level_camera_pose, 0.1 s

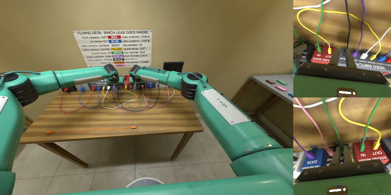R -75 509 678, -2 91 42, -100 1 -7, 11. L -222 478 622, -3 90 43, -100 0 -6, 22. Base. Head -4 43. Camera 562, 0 69 73, 100 0 0
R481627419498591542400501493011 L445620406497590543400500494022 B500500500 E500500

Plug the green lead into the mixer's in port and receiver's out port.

R481627422498590543400501493000
